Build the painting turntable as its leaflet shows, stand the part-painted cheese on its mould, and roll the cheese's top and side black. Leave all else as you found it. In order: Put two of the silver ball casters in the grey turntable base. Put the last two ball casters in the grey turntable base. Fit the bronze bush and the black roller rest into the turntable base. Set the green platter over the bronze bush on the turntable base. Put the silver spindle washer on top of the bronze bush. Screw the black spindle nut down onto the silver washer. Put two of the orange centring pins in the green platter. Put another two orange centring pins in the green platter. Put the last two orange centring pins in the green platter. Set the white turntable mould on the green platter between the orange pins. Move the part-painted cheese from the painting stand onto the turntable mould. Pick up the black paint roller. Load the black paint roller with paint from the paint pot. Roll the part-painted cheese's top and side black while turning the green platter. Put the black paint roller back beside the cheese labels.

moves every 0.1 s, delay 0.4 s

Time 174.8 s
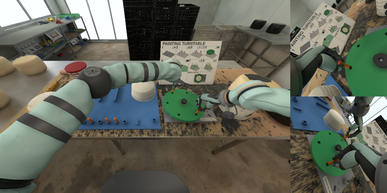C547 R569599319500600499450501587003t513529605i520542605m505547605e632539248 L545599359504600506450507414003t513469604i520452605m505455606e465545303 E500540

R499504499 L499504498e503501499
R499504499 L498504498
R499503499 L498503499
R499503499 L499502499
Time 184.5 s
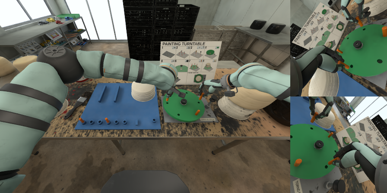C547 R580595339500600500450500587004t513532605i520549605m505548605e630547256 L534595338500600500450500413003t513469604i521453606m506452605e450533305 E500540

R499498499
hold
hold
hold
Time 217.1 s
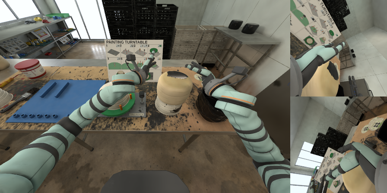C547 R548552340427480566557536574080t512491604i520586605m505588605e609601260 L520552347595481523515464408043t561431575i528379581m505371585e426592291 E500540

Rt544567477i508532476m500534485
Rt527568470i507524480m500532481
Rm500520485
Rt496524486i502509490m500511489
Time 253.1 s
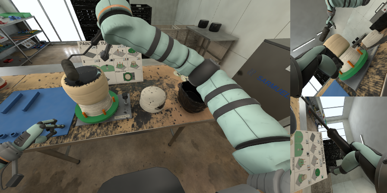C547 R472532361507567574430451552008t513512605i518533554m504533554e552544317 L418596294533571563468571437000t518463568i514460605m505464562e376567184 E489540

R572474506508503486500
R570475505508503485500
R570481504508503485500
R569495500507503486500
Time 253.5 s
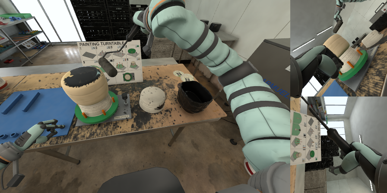C547 R505527366515561578426455550008t513512605i518533554m504533554e577544315 L418596294533571563468571437000t518463568i514460605m505464562e375567184 E489540

R567507496507503488500
R564514494507503489500
R562517493506503488500
R562519493506504488500e538478433
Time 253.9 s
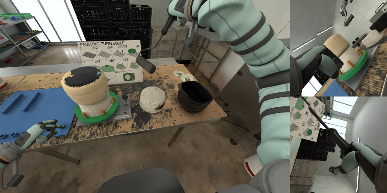C547 R536518368530545584419466548008t513512605i518533554m504533554e600540305 L418596294533571563468571437000t518463568i514460605m505464562e375567184 E489540

R561519493507504489500e524454425
R555519492507503489500e503435430
R548521491505501489500e491445449
R536525493503501491500e494475473
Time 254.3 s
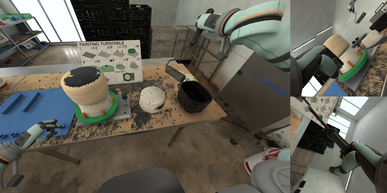C547 R564524366541530586416476548008t513512605i518533554m504533554e621540283 L418596294533571563468571437000t518463568i514460605m505464562e375567184 E489540

R524526496502501495500
R512517499
hold
R501498498
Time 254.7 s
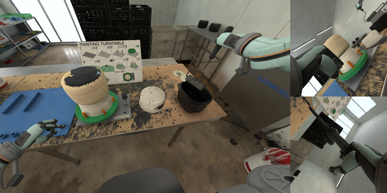C547 R589535364547513587414486549008t513512605i518533554m504533554e625516253 L418596294533571563468571437000t518463568i514460605m505464562e375567185 E489540

hold
hold
hold
hold
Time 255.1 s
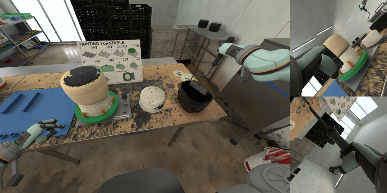C547 R591539363548511587414487549008t513512605i518533554m504533554e625516251 L418596294533571563468571437000t518463568i514460605m505464562e375567184 E489540

R500499499
R501515499500501500500 L501499499
R502544499501502500500 L501500501
R501558499502502501500 L501501503
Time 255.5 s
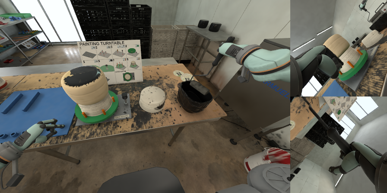C547 R592539363548511587414487549008t513512605i518533554m504533554e626516252 L418596294533571563468571437000t518463568i514460605m505464562e375567184 E489540

R500552499502502501500 L502501503
R501537499 L503501503
R500521498501501500500 L502501503
R500509498 L502502503
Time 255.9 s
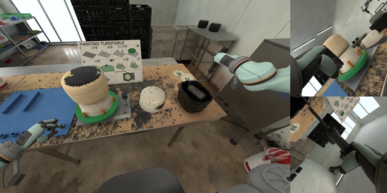C547 R592555363550510586415486551008t513512605i518533554m504533554e628523257 L418596295533571563468571437000t518463568i514460605m505464562e375568186 E489540

R500503498 L502503504
L503504506
L504505508
L505506509
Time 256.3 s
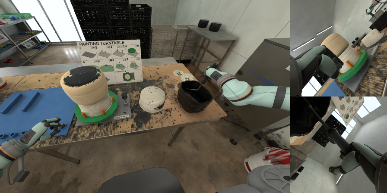C547 R592567363551509586416485552008t513512605i518533554m504533554e629529261 L419597296533571563468571437000t518463568i514460605m505464562e374569187 E489540

L505507510
L505508512
L506508513
R500499499 L503507513500501501500
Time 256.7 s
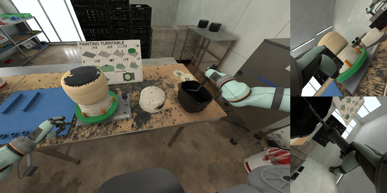C547 R592567363551509586416485552008t513512605i518533554m504533554e629530262 L421600301533571563468571437000t518463568i514460605m505464562e373572192 E489540

L495505513500503500500
L488502513500505500500
L483500511500506500500e498500511
R500495499 L482499511500506500500
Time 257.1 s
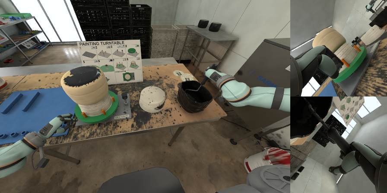C547 R592567363551509586416485552008t513512605i518533554m504533554e629530262 L423605307533571563467571437000t518463568i514460605m505464562e373576199 E489540

R500489498 L483499511500505500500
R500487498 L484498512500505500500
R500489499 L486498513500505501500
R500491499 L489499513500505501500
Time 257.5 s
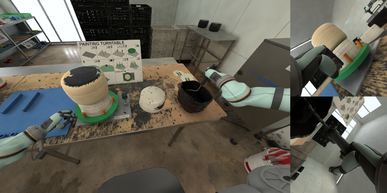C547 R592568363551509586416485552008t513512605i518533554m504533554e629530262 L418606311538571560463571440000t518463568i514460605m505464562e372577203 E489540

R501492499 L490499512500505500500
R501492499 L494500509
R500492499 L499503506500501500500
R500492498 L502505503
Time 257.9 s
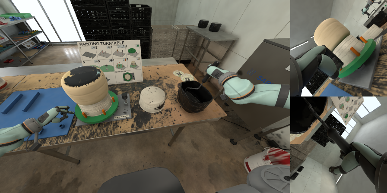C547 R592563363551509586416485552008t513512605i518533554m504533554e629528260 L411606318542571557458571443000t518463568i514460605m505464562e371576210 E489540

R500491498 L502506501
R500491499 L502505500
R500492499 L502505500
R501492499 L502504500
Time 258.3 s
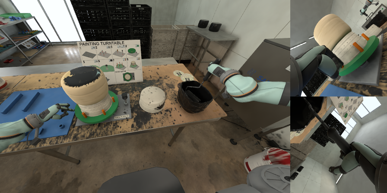C547 R592560363551509586416485552008t513512605i518533554m504533554e628526259 L410608321545571555456571445000t518463568i514460605m505464562e371578216 E489540

R501492499 L501503500
R500492499 L500503499
R500492498 L501503499
R500492499
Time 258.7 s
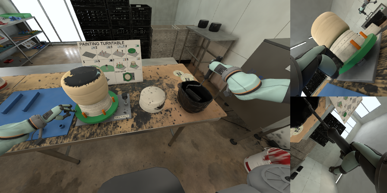C547 R592558363551509586416485552008t513512605i518533554m504533554e628525258 L411610322545571555456571445000t518463568i514460605m505464562e372579216 E489540

R500492500
R500492500
R500492499 Li500503499
R500492499
